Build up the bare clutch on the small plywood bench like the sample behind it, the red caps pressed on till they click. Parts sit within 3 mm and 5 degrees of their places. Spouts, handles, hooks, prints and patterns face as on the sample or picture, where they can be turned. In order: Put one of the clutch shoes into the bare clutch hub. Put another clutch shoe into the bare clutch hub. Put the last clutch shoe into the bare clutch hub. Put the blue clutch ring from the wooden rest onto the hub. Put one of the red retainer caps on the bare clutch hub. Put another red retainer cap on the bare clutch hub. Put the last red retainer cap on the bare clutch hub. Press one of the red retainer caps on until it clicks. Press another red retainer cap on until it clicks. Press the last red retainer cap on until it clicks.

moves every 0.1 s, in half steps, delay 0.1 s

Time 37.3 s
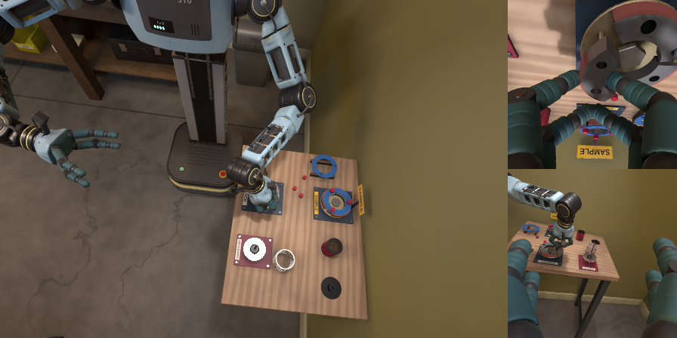C564 R420649326597507475478470407112t519434631i519566631m481566631r481434631e339628409 L530707323544590498501501600017t519516630i519483630m481495626r481505626e546661389

L500512503
L500512503
L500510503
L500510503
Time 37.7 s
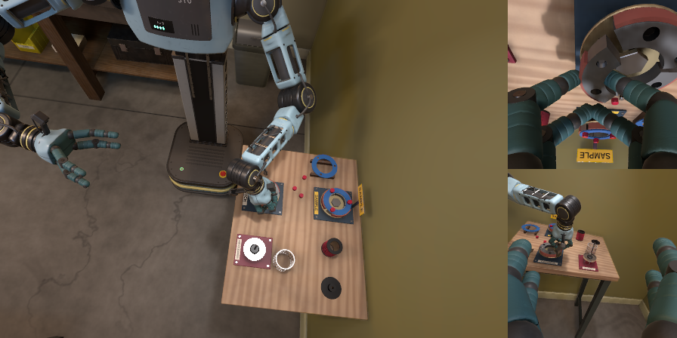C564 R420649326597507475478470407112t519434631i519566631m481566631r481434631e339628409 L529710323544590498501501600017t519516630i519483630m481495626r481505626e545662390

L500510503
L500512503
L500512503
L500510503
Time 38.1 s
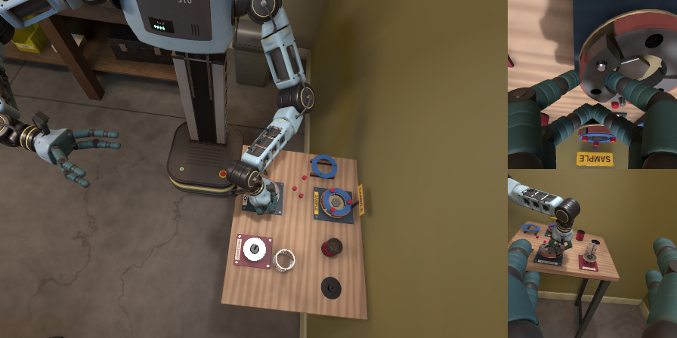C564 R420649326597507475478470407112t519434631i519566631m481566631r481434631e339628409 L529712323544590498501501600017t519516630i519483630m481495626r481505626e545662390

hold
hold
hold
Lt500490496i500519492m500510495r500490495
L501498502t500499500i500502500m500501500r500499500
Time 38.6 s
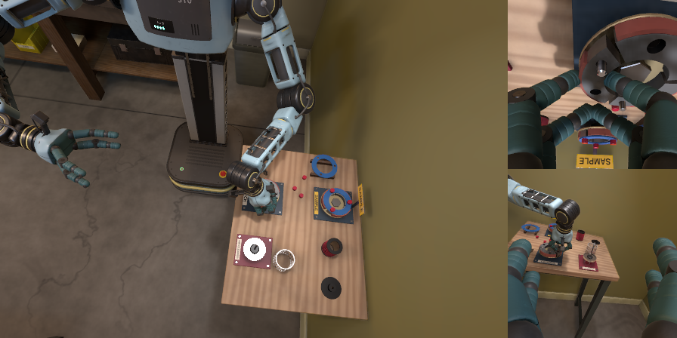C564 R420649326597507475478470407112t519434631i519566631m481566631r481434631e339628409 L529713323544590498501501600018t519516630i519482630m481495626r481506626e545663390

L501496502t500502500i500498500m500498500r500502500
L500492503t500503500i500498500m500497500r500503500
L500482503
L505472506
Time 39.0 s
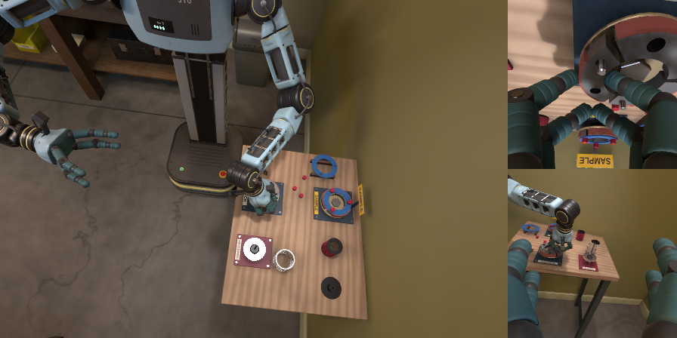C564 R420649326597507475478470407112t519434631i519566631m481566631r481434631e339628409 L529712323544590498501501600023t519518630i519480631m481492627r481508627e545663390

L526466520499500506500
L553468540500502513500i500501500m500494502r500506502
L583474561501502520500t500501501i500500501m500491503r500509503
L604480578502504524500i500499500m500490503r500510503
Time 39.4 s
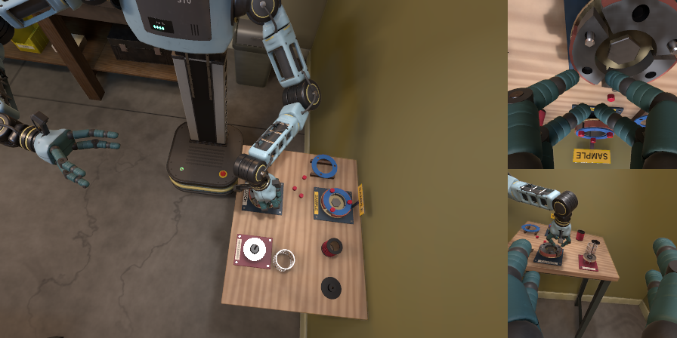C564 R419649326597507475478470407112t519434631i519566631m481566631r481434631e339628409 L536707328539592498502502600023t519520630i519480631m481488628r481513628e553661396

L615486587503504526500t500502501m500492503r500508503
L620488590504504527500i500499500
L621492592504504527500m500496501r500503501e607404612
L620494590503504529500m500498501e594382609
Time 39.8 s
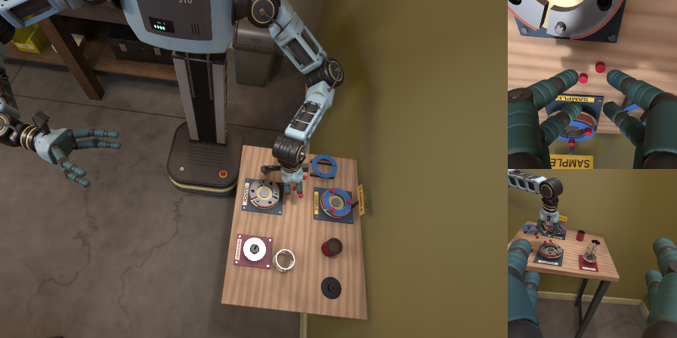C564 R420649326597507475478470407112t519434631i519566631m481566631r481434631e339628409 L554706342524597498504501600026t519521631i519479631m481480631r481520631e571652414

L611496585501506527500e565408605
L604498580503506526500r500501500e531458601
L596506574503506523500e505504591
L592514569504504520500e492522579
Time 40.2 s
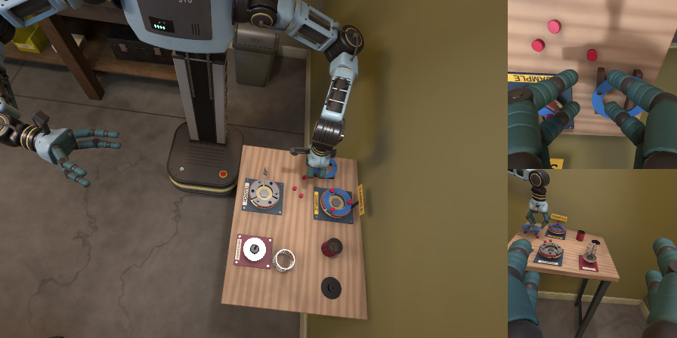C564 R420649326597507475478470407112t519434631i519566631m481566631r481434631e339628409 L571706355508600499507501600026t519521631i519479631m481479631r481521631e579642431

L577520556503502516500e490520557
L558526543503500510500
L534522529502500506500
L515514516
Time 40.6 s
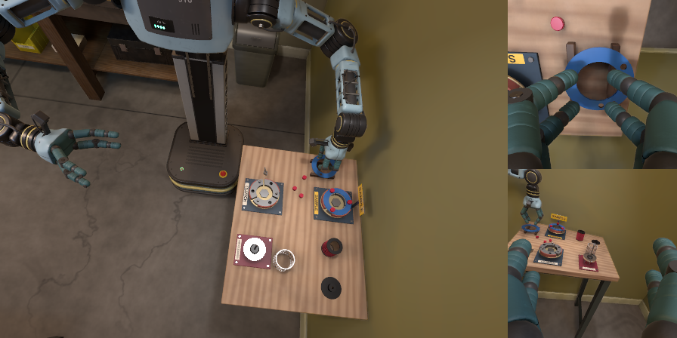C564 R420649326597507475478470407112t519434631i519566631m481566631r481434631e339628409 L582709362500600500508500600026t519521631i519479631m481479631r481521631e578645439

hold
hold
hold
L500502503t500504500i500496500m500496500r500504500
L501504502t500516500i500484500m500484500r500516500
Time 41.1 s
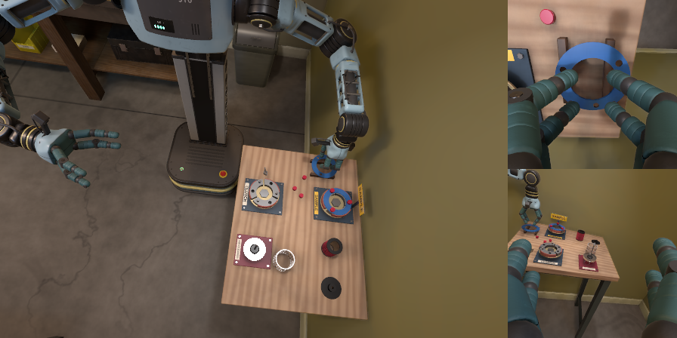C564 R420649326597507475478470407112t519434631i519566631m481566631r481434631e339628409 L582710363500600500508500600026t519521631i519479631m481479631r481521631e577645439

L504506502t500527500i500473500m500472500r500527500
L504508502t500532500i500466500m500466500r500534500
L503514503
L503520503t500513499
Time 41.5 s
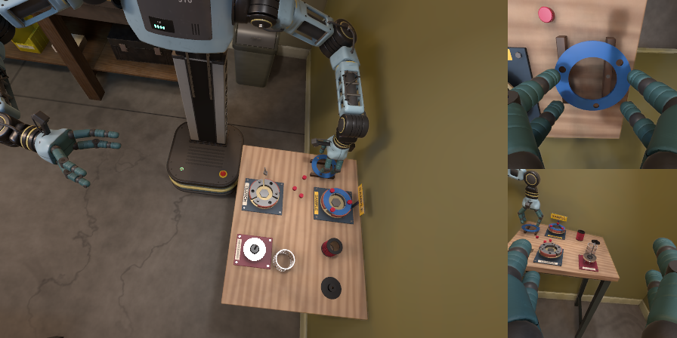C564 R420649326597507475478470407112t519434631i519566631m481566631r481434631e339628409 L583711363500600500508500600073t519546632i519457632m481456632r481544632e577645439

L501528504
L500532503t500502500
L500532503
L498526501
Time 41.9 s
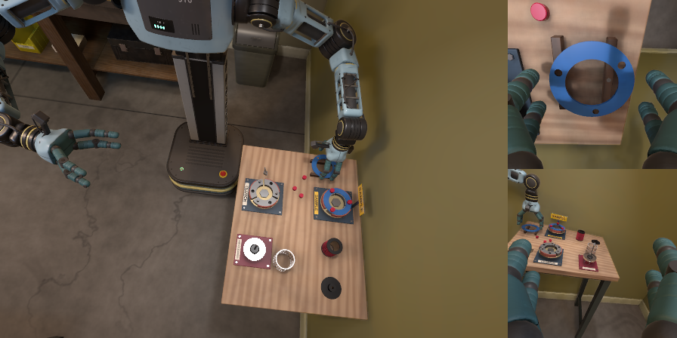C564 R420649326597507475478470407112t519434631i519566631m481566631r481434631e339628409 L583716363500600500508500600102t519559631i519441631m481442632r481559631e577646438

L500520503
L500514503
hold
hold
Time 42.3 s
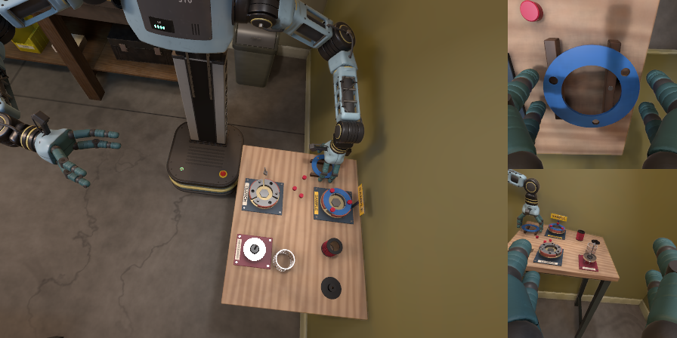C564 R420649326597507475478470407112t519434631i519566631m481566631r481434631e339628409 L583720363500600500508500600102t519559631i519441631m481441631r481559631e577647438

hold
hold
Lt500488500i500512500m500511500r500488500
hold
Lt500488500i500512500m500511500r500488500
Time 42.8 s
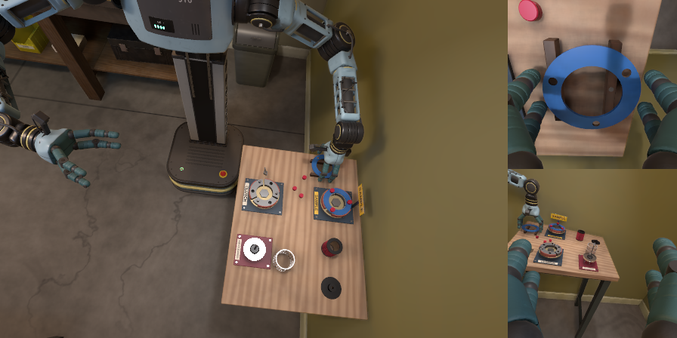C564 R420649326597507475478470407112t519434631i519566631m481566631r481434631e339628409 L583720363500600500508500600092t519554631i519446631m481446632r481554631e577647438

Lt500501500i500501500m500501500r500499500
Lt500497501i500507501m500506501r500495501
Lt500493501i500513502m500512502r500489502
L498492501r500487502
L498482501
L490466498500502500500r500488501
L477452491500504500500i500512501
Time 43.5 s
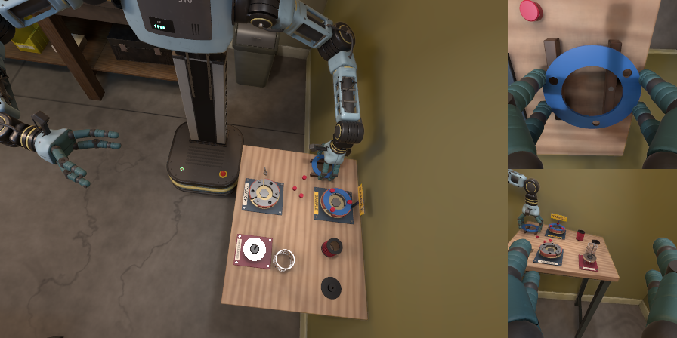C564 R420649326597507475478470407112t519434631i519566631m481566631r481434631e339628409 L583719363500600500508500600085t519550631i519449632m481449632r481550632e577647438

L452446479500506500500t500493501m500511501
L425446465500506500500
L402454453500508500500e513474446
L389462446500508500500e510474430
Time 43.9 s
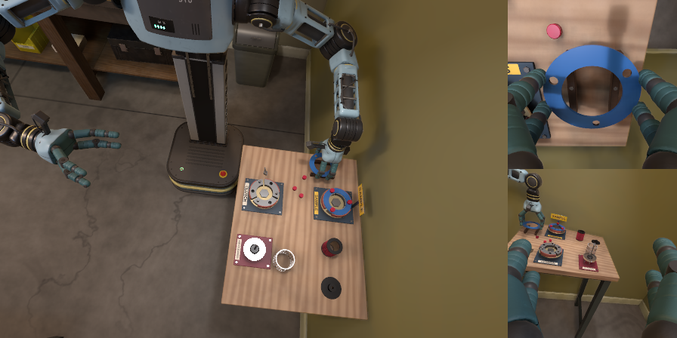C564 R420649326597507475478470407112t519434631i519566631m481566631r481434631e339628409 L575711359500600500511500599085t519550631i519449632m481449632r481550632e578644434

L384470443500508500500e501486422
L382476441498508501500e484516420
L382480441498508501500
L378486439498510501500
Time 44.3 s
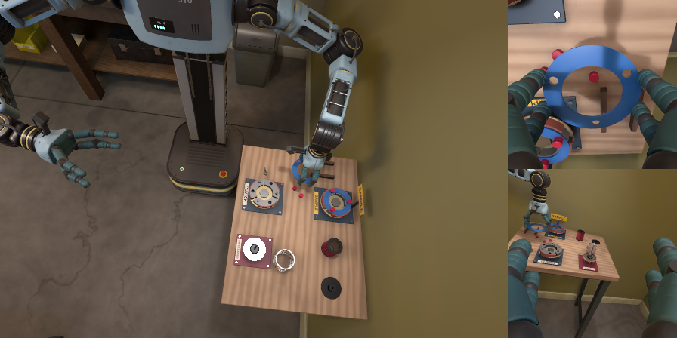C564 R420649326597507475478470407112t519434631i519566631m481566631r481434631e339628409 L557706349501600500516499599085t519550632i519449632m481449632r481550632e577645421

L378490439498510501500
L381494439498510501500
L392500446498508501500
L407508455498508501500
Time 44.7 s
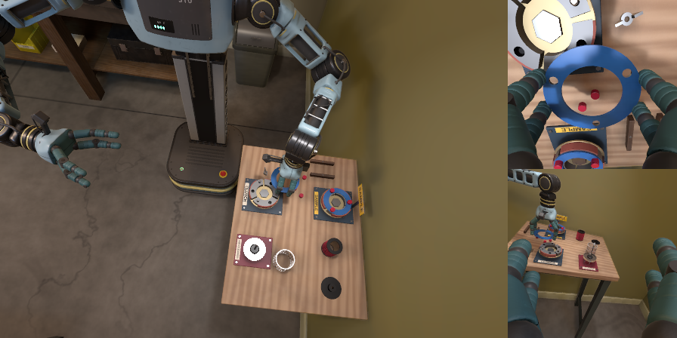C564 R420649326597507475478470407112t519434631i519566631m481566631r481434631e339628409 L538705339501600500521499598085t519550632i519449632m481449632r481550632e567655408

L429514467
L452518479498504501500
L473518489
L486512496498502501500
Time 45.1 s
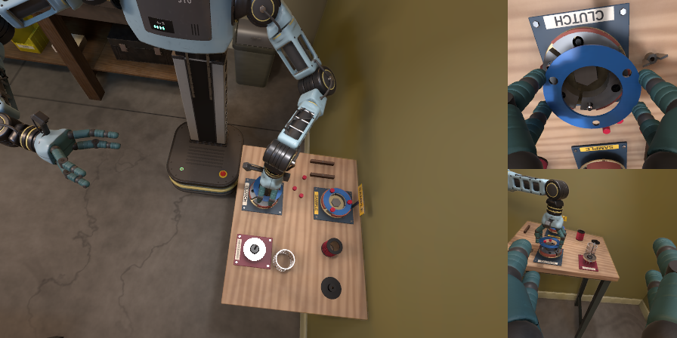C564 R420649326597507475478470407112t519434631i519566631m481566631r481434631e339628409 L527707334500600501524499597085t519550632i519449632m481449632r481550632e561659402

hold
hold
L501498502
hold
hold
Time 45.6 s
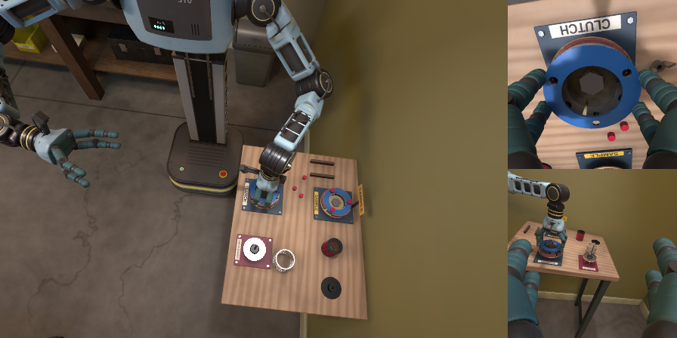C564 R420649326597507475478470407112t519434631i519566631m481566631r481434631e339628409 L526709333500600500524500597085t519550632i519449632m481449632r481550632e560660402

hold
hold
L501498502
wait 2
L501498502
L503502503499498498500
L504504502
L501506502499498498500
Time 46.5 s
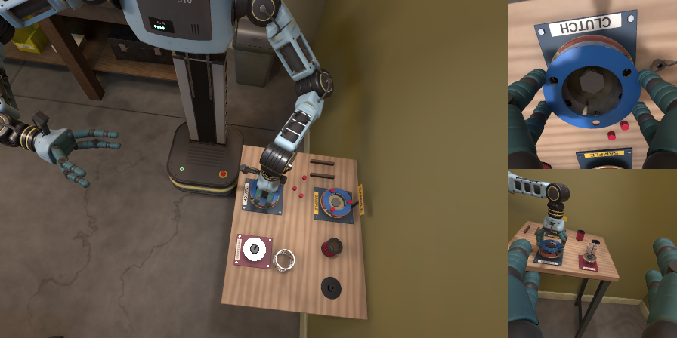C564 R420649326597507475478470407112t519434631i519566631m481566631r481434631e339628409 L526709333500600500524500597085t519550632i519449632m481449632r481550632e560660402

L501506502499498498500
L500508503
L500508503
L500510503
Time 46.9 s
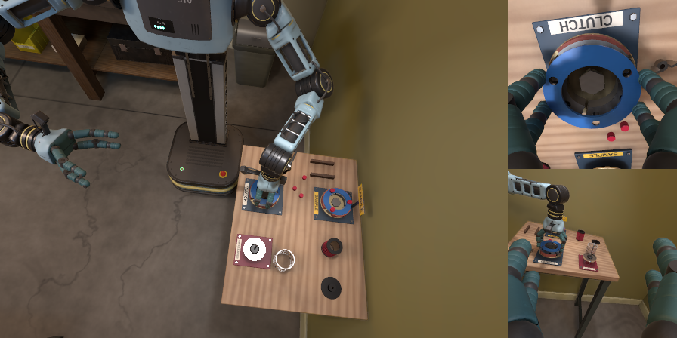C564 R420649326597507475478470407112t519434631i519566631m481566631r481434631e339628409 L526711333501600499523501597085t519550632i519449632m481449632r481550632e559660402

L500508503
hold
hold
Lt499494501i501509501m501508501r501491501
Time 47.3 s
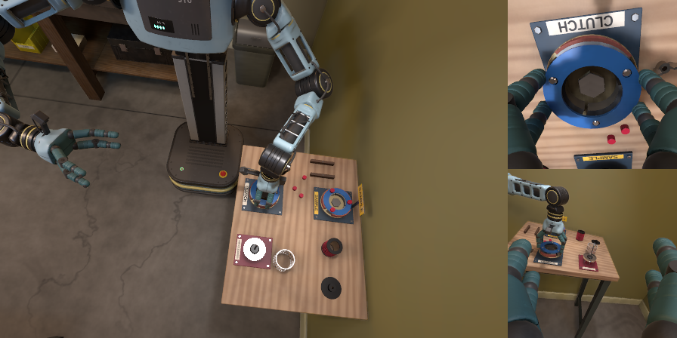C564 R420649326597507475478470407112t519434631i519566631m481566631r481434631e339628409 L526712333501600499523501597085t519550632i519449632m481449632r481550632e559660402

L501500502t500498500i500503500m500503500r500497500
L501498502t500501500i500499500m500499500r500501500
L501496502t500503500i500497500m500497500r500503500
L501494502t500505500i500495500m500495500r500505500
L501490502
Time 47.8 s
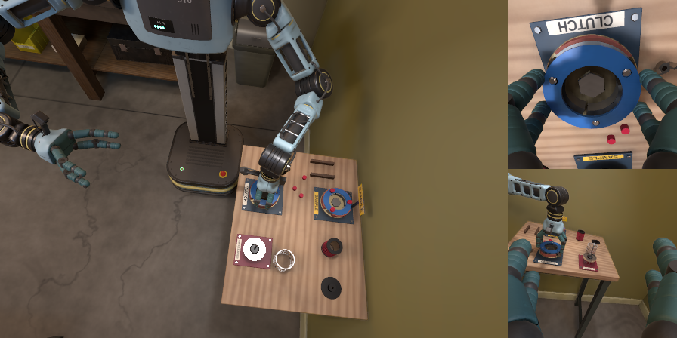C564 R420649326597507475478470407112t519434631i519566631m481566631r481434631e339628409 L526712333501600499523501597089t519553632i519447632m481447632r481553632e559660402

L501482502t500504500m500498500
L503470503i500498500m500499500r500502500
L512460506m500499500r500502500
L519456508
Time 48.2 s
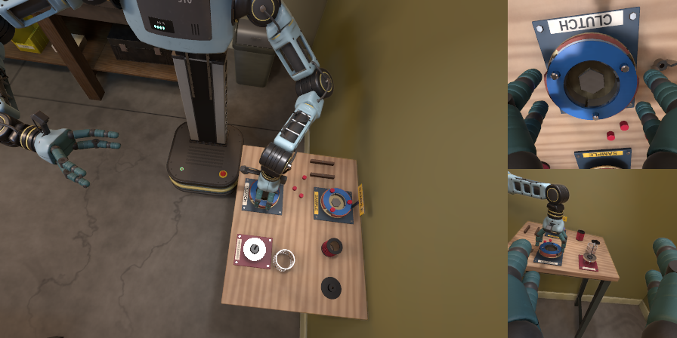C564 R420649326597507475478470407112t519434631i519566631m481566631r481434631e339628409 L527709333501600499523501597098t519557631i519443632m481444632r481556632e560659402

L519468508m500498499
Lm500499499r500501499
Li500499499
L501496502t500501500i500499500
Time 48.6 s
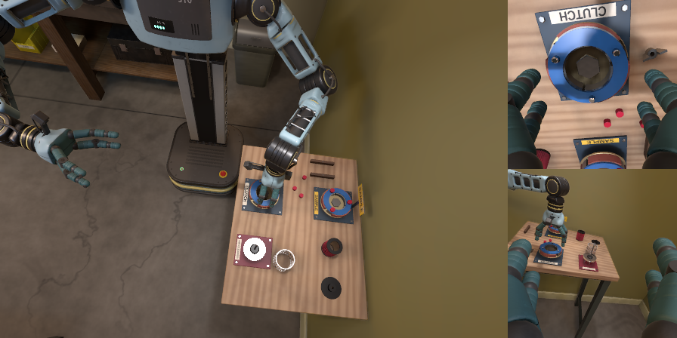C564 R420649326597507475478470407112t519434631i519566631m481566631r481434631e339628409 L529704334501600499523501597098t519557632i519443631m481442631r481557632e562658403

hold
hold
L503496503500500497500t500489500i500512500m500512500r500488500
L505492503500502497500i500511500r500487500
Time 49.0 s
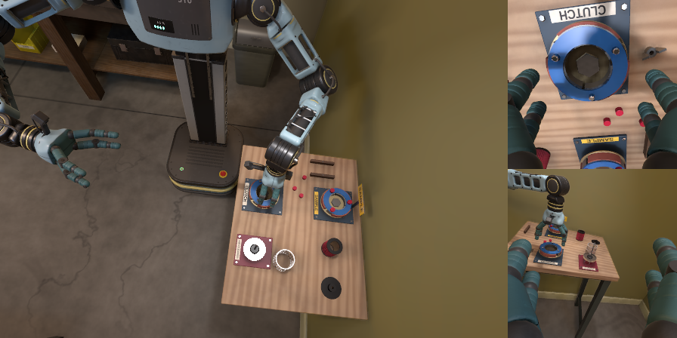C564 R420649326597507475478470407112t519434631i519566631m481566631r481434631e339628409 L529703334501600499523500597097t519556632i519443632m481444631r481556631e562658403

L511490507499504496500t500490499i500511499m500512500r500487500
L516490507498504494500t500490499i500510499m500512500r500488500
L523490509498504491500t500489500i500511500m500512500r500488500
L529492513497506490500t500488500i500512500m500512500r500488500
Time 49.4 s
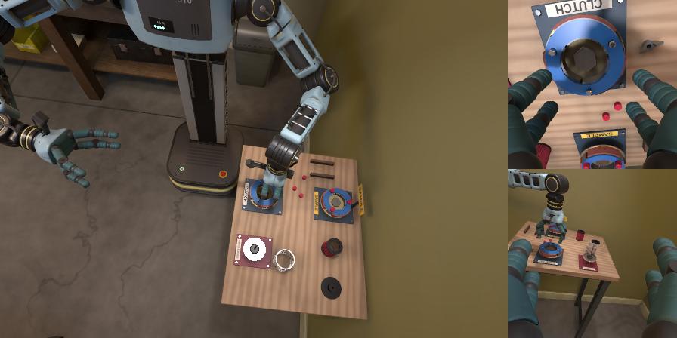C564 R420649326597507475478470407112t519434631i519566631m481566631r481434631e339628409 L531702334504600499525500597072t519544631i519456631m481457631r481542631e563657403

L535494515497508487500t500488500i500513500m500512500r500488500
L540496517496508485500t500488500i500512500m500512500r500488500
L546500519495508484500t500488500i500512500m500512500r500488500
L549504519495510484500t500488500i500512500m500512500r500489500
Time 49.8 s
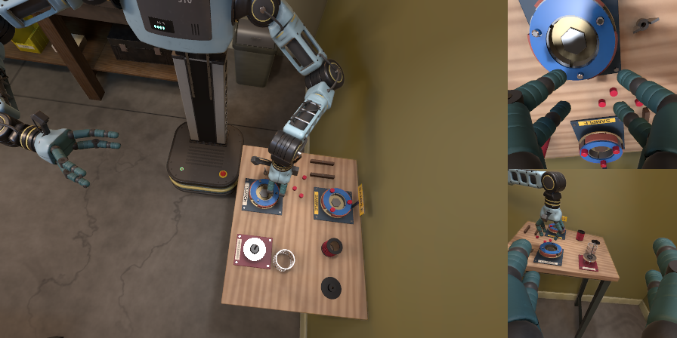C564 R420649326597507475478470407112t519434631i519566631m481566631r481434631e339628409 L538701337512599496529500596040t519527631i519471631m481472631r481527631e567654406

L553510521495510481500t500498499i500504499m500504499r500497499
L552514520495512481500t500495499i500509498m500509498r500491498
L551520518495510481500t500499500i500501500m500502500r500499500
L545524515493510482500t500495499i500506499m500506499r500494499
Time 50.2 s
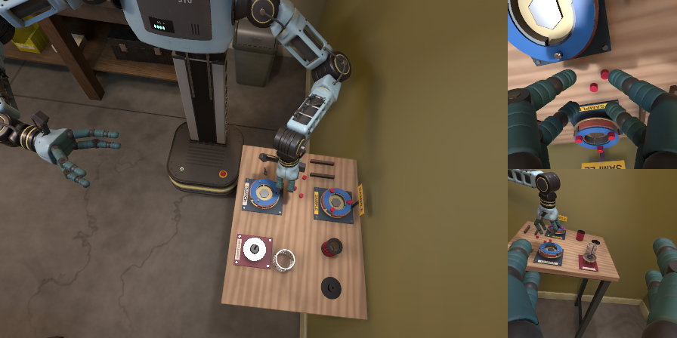C564 R420649326597507475478470407112t519434631i519566631m481566631r481434631e339628409 L547704339522597492535500594025t519521630i519479630m481481630r481519630e572650411

L539528512495510484500t500499501i500502501m500500501r500500501
L534530511493510485500t500498500i500503500m500503500r500497500
L526530507494508487500t500502501i500498501m500499501r500502501
L519528505496506488500t499500500i500500501r500501500
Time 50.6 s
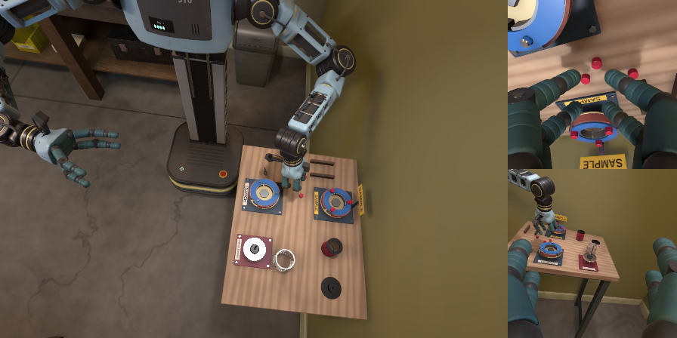C564 R420649326597507475478470407112t519434631i519566631m481566631r481434631e339628409 L552708341529595488539500592021t519519631i519482630m481483631r481518631e574648414

L514526504495506491500
L510524502495506491500t500499500
L507520502496504493500m500499500
L506516501498504494500
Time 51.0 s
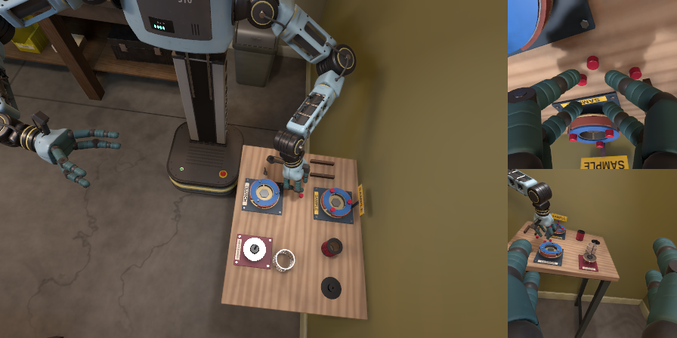C564 R420649326597507475478470407112t519434631i519566631m481566631r481434631e339628409 L555713341534593484543500590022t518519631i519481631m481482631r481519631e574648415

L503510500
hold
L500502503499500498500
hold
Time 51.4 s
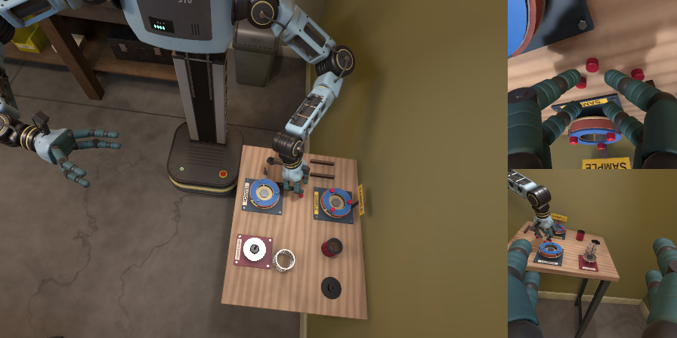C564 R420649326597507475478470407112t519434631i519566631m481566631r481434631e339628409 L555714341535592483544500590021t519519631i519481631m481481631r481519631e574649415

hold
hold
L504504499
L510510497
L513520494498500501500
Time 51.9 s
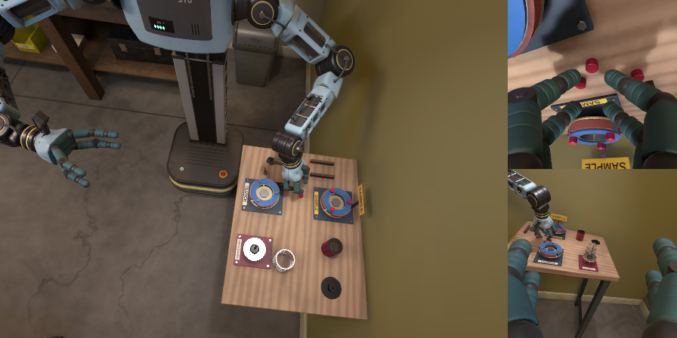C564 R420649326597507475478470407112t519434631i519566631m481566631r481434631e339628409 L556714341536592483543500590021t519519631i519481631m481481631r481519631e573649415

L513524497
L509524498
L506518501
L503512500
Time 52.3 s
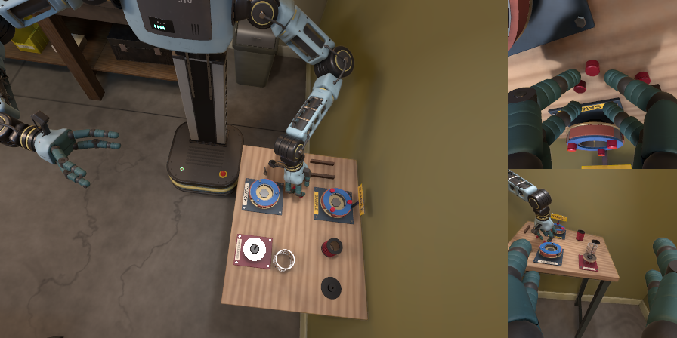C564 R420649326597507475478470407112t519434631i519566631m481566631r481434631e339628409 L558718340535592483543500590021t519519631i519481631m481481631r481519631e573650415

hold
hold
L500500503
hold
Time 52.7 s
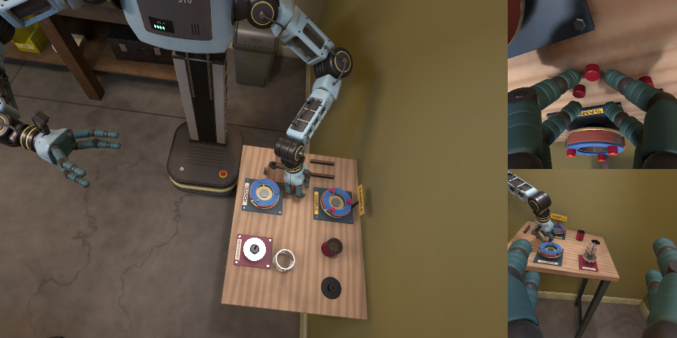C564 R420649326597507475478470407112t519434631i519566631m481566631r481434631e339628409 L558720340535592483543500590021t519519631i519481631m481481631r481519631e573651415

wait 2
Lt500495500i500506500m500505500r500496501
hold
Lt500495500m500505500
Lt500495500i500506500m500505500r500495500
Lt499500500i500501500m500505500r500494500
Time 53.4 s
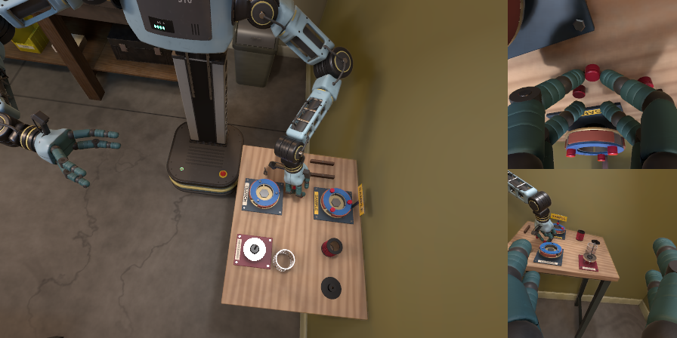C564 R420649326597507475478470407112t519434631i519566631m481566631r481434631e339628409 L558720340535592483543500590013t519514631i519485632m481486631r481516631e573651415

Lt500501500i500501499m500505500r500494500
Lm500505500r500494500
Lm500505500r500494500
Lm500505500r500494500
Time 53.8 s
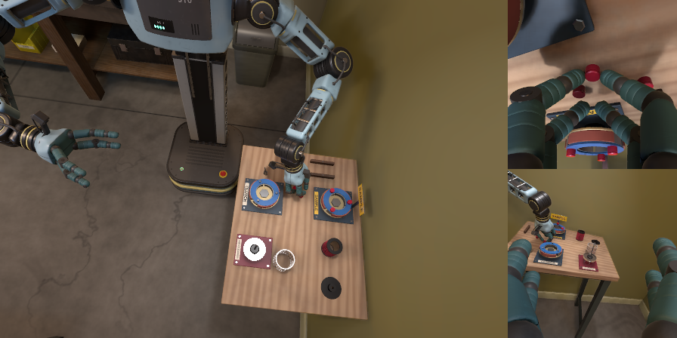C564 R420649326597507475478470407112t519434631i519566631m481566631r481434631e339628409 L558720340535592483543500590013t519515631i519485631m481491631r481509631e573651415

Lt500496499i500506498m500504498r500496498
L498498501r500496497
L498490501500502500500t500495498i500507498m500504497r500496497
L498478501500504500500t500496499m500504498
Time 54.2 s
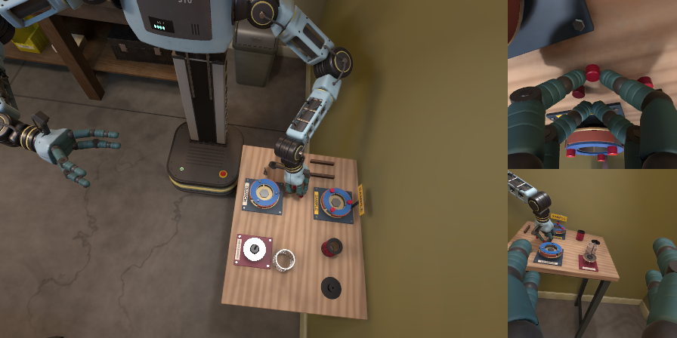C564 R420649326597507475478470407112t519434631i519566631m481566631r481434631e339628409 L558720340535592483543500590011t519514631i519487631m481493631r481506631e573651415

L497464500500512500500
L493452498500522500500
L485442491500532500500
L472438484500540500500
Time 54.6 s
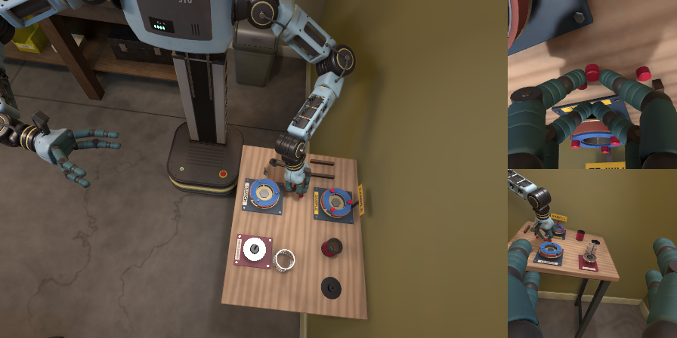C564 R420649326597507475478470407112t519434631i519566631m481566631r481434631e339628409 L557714339534592480550500586011t519514631i519487631m481493630r481506631e575646416

L455442477500546500500
L443450471500548500500
L435464468500546500500
L432478467500544500500
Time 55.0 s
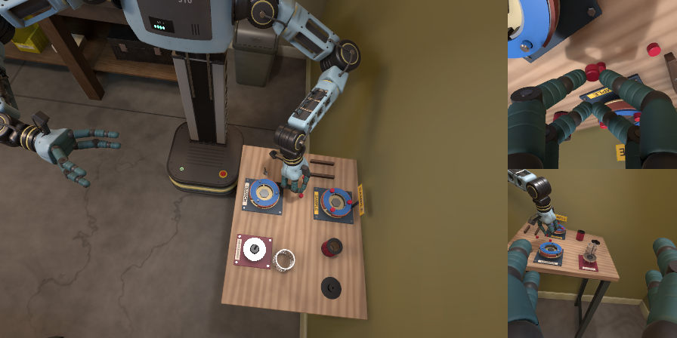C564 R420649326597507475478470407112t519434631i519566631m481566631r481434631e339628409 L550705335528592473570500571011t519514631i519487631m481493630r481506631e575645414

L438492471500540500500
L447500476500534500500
L460506483500526500500
L476508489498518501500
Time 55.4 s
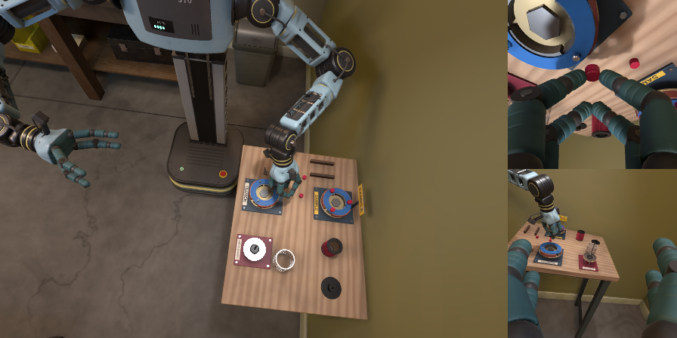C564 R420649326597507475478470407112t519434631i519566631m481566631r481434631e339628409 L540704330521592468584500554011t519514631i519487631m481493630r481506631e572649410

L486508496
hold
L498502501500502500500
L500500503
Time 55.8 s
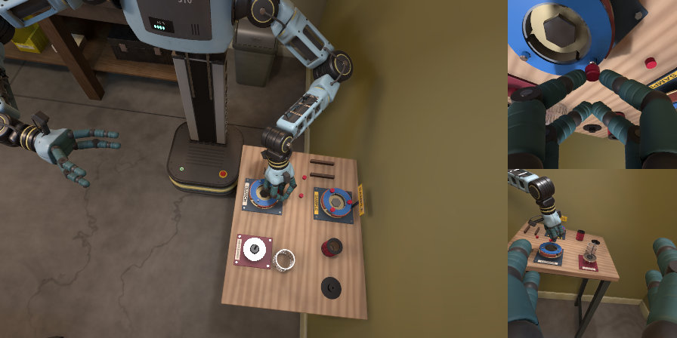C564 R420649326597507475478470407112t519434631i519566631m481566631r481434631e339628409 L538705328519592466587500549011t519514631i519487631m481493630r481506631e571649410

hold
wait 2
L501502502
L503504503
L503506503
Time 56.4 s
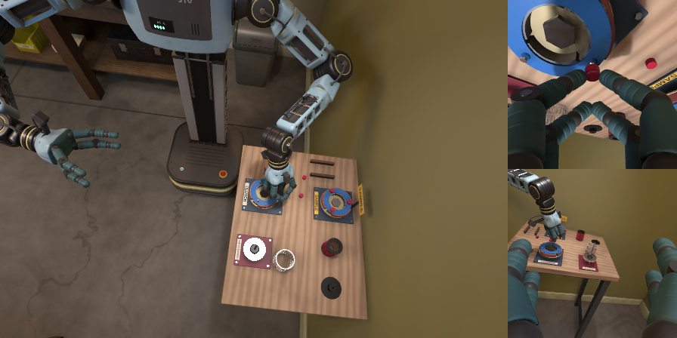C564 R420649326597507475478470407112t519434631i519566631m481566631r481434631e339628409 L538705328519592466587500549011t519514631i519487631m481493630r481506631e571650410

L500506503
L500506503t500495498r500496498
L500508503
L500510503m500505498
